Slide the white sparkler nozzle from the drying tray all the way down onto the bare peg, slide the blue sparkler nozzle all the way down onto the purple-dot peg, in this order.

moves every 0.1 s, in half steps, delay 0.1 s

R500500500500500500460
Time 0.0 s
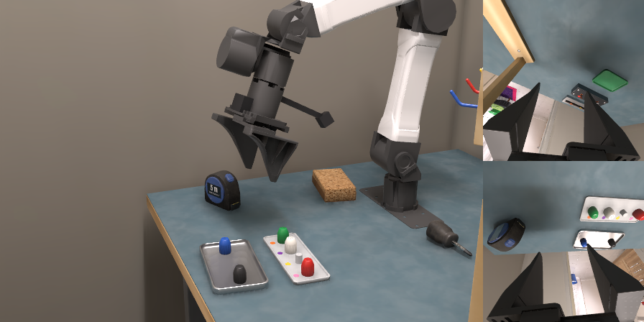C520 R507598511462589476556501417075 L586597357464592488553510416075

R511506485501498496460
R531516460505492491463
R548526434506488487500
R556536415507488485500
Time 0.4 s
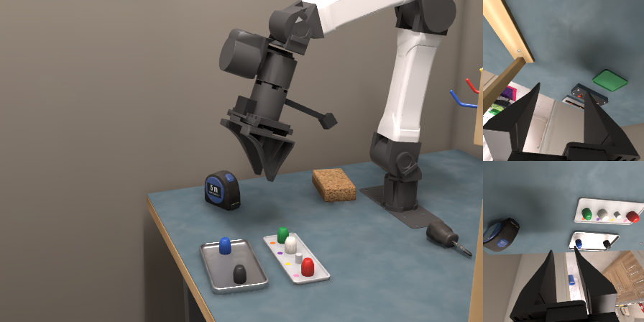C520 R511599503465590474560500420035 L586597357464592488553510416075

R556550415510488484500
R553562419511488485500
R537560441510492489500
R518550466506494494500
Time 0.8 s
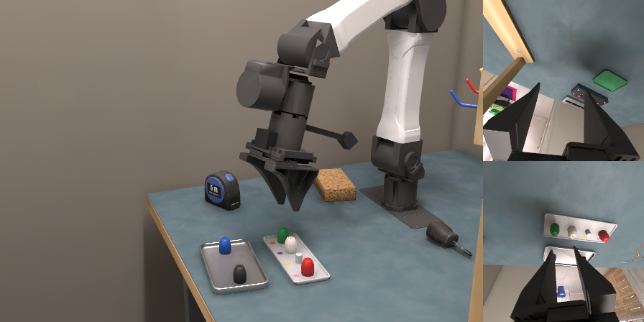C520 R520609487475594476566498425034 L586597357464592488553510416075

R504536487
hold
hold
hold
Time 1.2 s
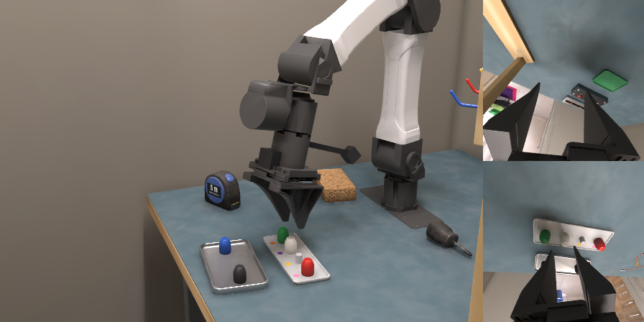C520 R521612485476594477567498426034 L586597357464592488553510416075

R503522497503496499500
R504534493501494496500
R502540494
R500540494
R499536496501496498500
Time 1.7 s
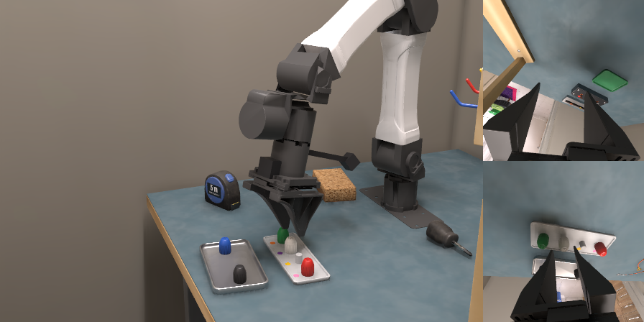C520 R521617484478595477568498427034 L586597357464592488553510416075

R499530496
R501520496
R501514496500498500466
hold
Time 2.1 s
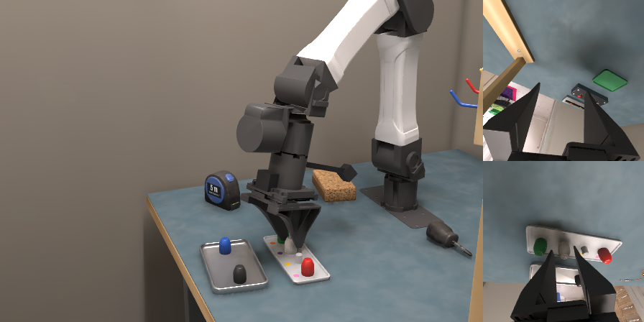C520 R520620484478595476568498427023 L586597357464592488553510416075

R504510499
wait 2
R501496496498498499500
R500484494497498501500
R498474493
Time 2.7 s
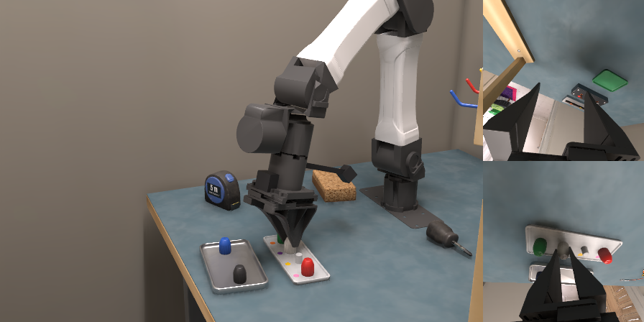C520 R520620484478595477568498427019 L586597357464592488553510416075

R496466492
R495460490
R498458487
R508464471497492501500
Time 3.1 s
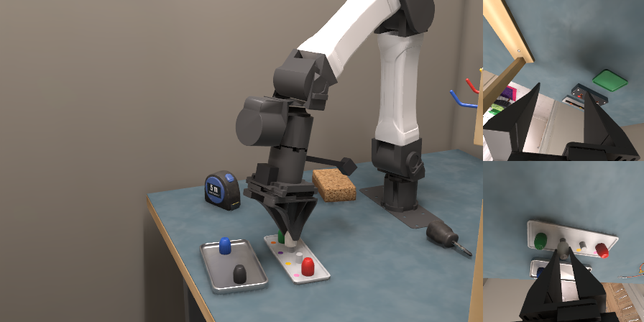C520 R520615483478595476569498428019 L586597357464592488553510416075

R520472454498486499500
R517486449500484500500
R509504454502488501500
R508520477
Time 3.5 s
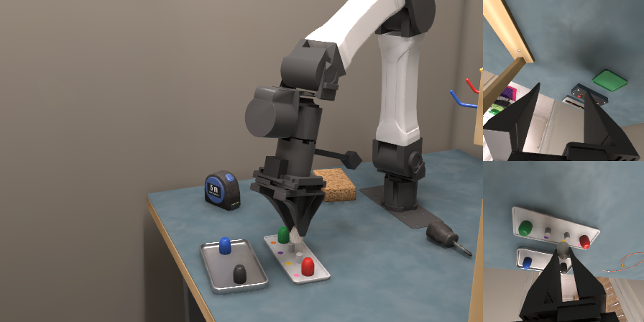C520 R522613475480594474575498434019 L586597357464592488553510416075

R506522496504498499500
R504516501
hold
hold
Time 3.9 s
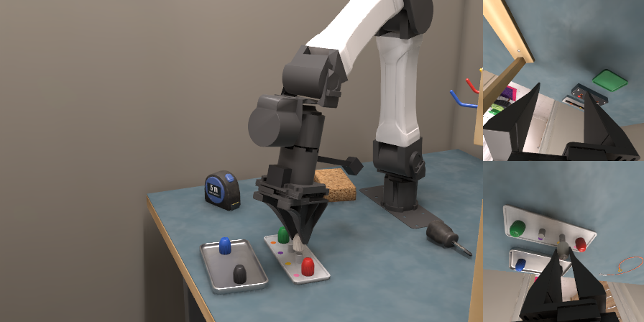C520 R523614474480595474576498435019 L586597357464592488553510416075

hold
R501514503503498499500
R501514503504496501500
R501514503
R499514504502496501500
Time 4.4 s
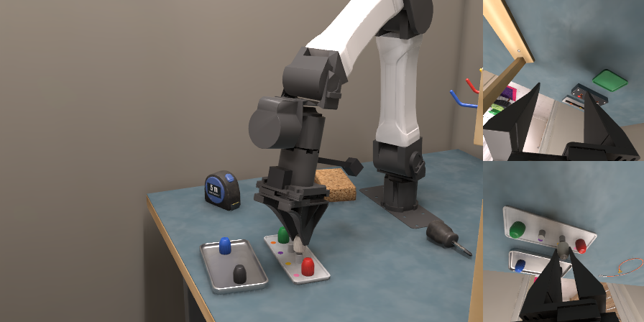C520 R523615474480595475577499436019 L586597357464592488553510416075

R499514502
R502514501
R499514502
R499514504
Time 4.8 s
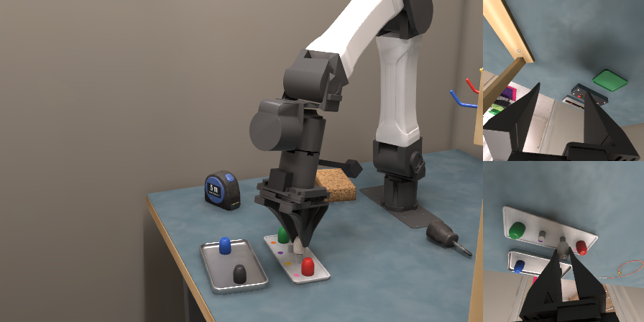C520 R523616474480595474577499436019 L586597357464592488553510416075

R502514501
R502514501
R499518502
R500522500
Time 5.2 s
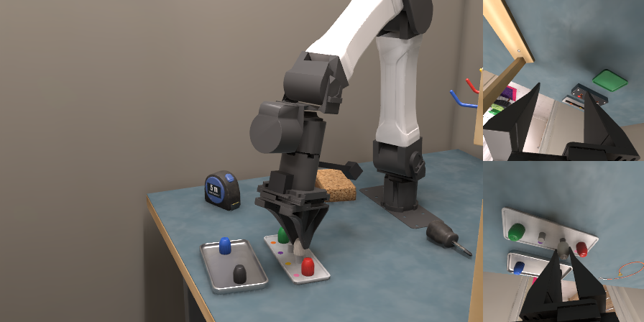C520 R523617475480595474577499436019 L586597357464592488553510416075

R502524501503498499500
R499524502
R499522504
R501520503
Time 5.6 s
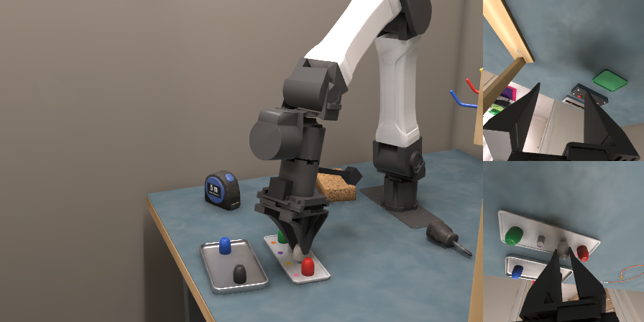C520 R523620474480595475577499436019 L586597357464592488553510416075

hold
hold
R499510502502498501515
R499508502
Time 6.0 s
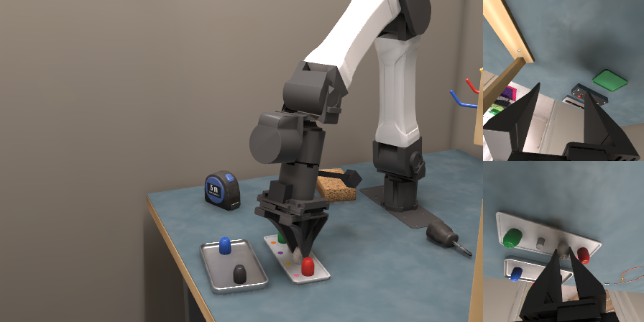C520 R523620474480595475577499437028 L586597357464592488553510416075

hold
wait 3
R496490499499500502500
R494472498
R495458496497498503500
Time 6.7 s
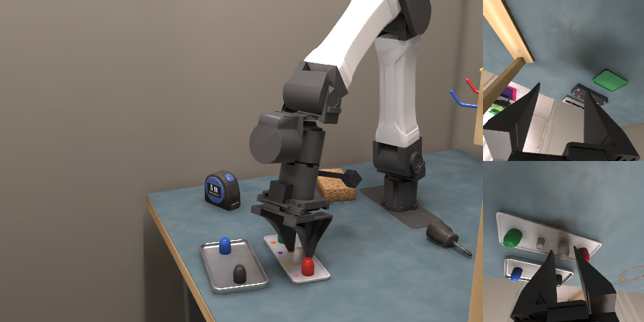C520 R523619475481595476577499436034 L586597357464592488553510416075

R487450494496500505500
R465452505495512503500
R437456519496522499500
R413468534498528499500
